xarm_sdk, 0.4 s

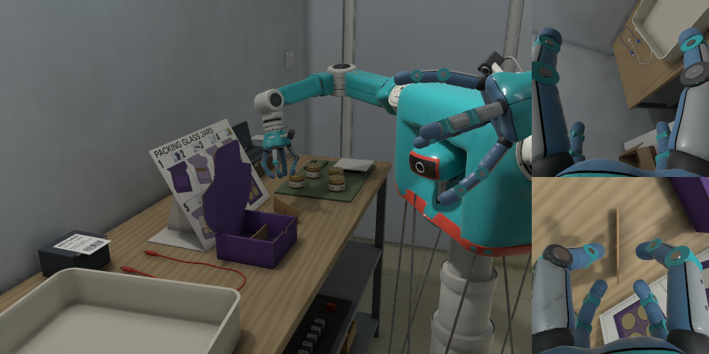R 378 -394 140, -11 29 -95, 91 -36 -21, 45, tips 0 -30 123, 29 0 124, 0 29 123, -30 0 123. L 367 432 447, 89 -27 -37, -39 -86 -32, 126, tips 0 73 123, 73 0 123, 0 -73 123, -73 0 123. Base. Camera 629 925 584, -14 -94 -32, -99 16 -3
right.set_servo_cartesian([378.4, -394.4, 140.1, -167.3, -13.1, 65.6])
right.set_gripper_position(307)
right.move_thumb(0.0, -29.5, 123.2)
right.move_index(29.1, 0.0, 123.6)
right.move_middle(0.0, 29.3, 123.0)
right.move_ring(-29.6, 0.0, 123.3)
left.set_servo_cartesian([366.9, 432.0, 447.5, -138.8, -60.8, -61.7])
left.set_gripper_position(850)
left.move_thumb(0.0, 72.7, 123.1)
left.move_index(72.8, 0.0, 123.1)
left.move_middle(0.0, -72.8, 123.1)
left.move_ring(-72.8, 0.0, 123.1)
base.move(0.0, 0.0, 0.0)

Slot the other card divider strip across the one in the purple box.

right.set_servo_cartesian([378.8, -400.2, 114.9, -167.3, -13.1, 65.6])
right.set_gripper_position(248)
right.move_thumb(0.0, -24.5, 123.2)
right.move_index(23.1, 0.0, 123.6)
right.move_middle(0.0, 24.3, 123.0)
right.move_ring(-24.6, 0.0, 123.3)
